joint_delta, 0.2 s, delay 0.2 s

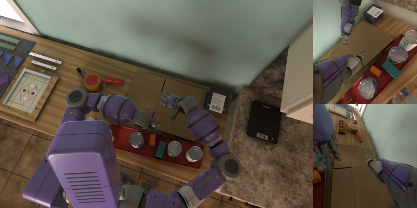R joints 92 45 -74 99 77 -70 2, 506 -125 168, -13 -16 -98, 63 75 -21, 28, tips 56 104 75, 26 140 101, 5 153 102, -18 145 98. L joints 99 19 -80 115 77 -100 86, 339 -32 202, -51 7 -86, -85 12 52, 19, tips 55 -104 74, 24 -126 114, 4 -150 106, -16 -131 111. Torso joints 479. Base. Camera 151 -141 1219, 33 10 -94, 31 -95 1

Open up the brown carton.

R477498493492482522494501i501503497m500500500r500500500 L488501489499484509498501t500500500i500497497m500497496r500500500 B500500500
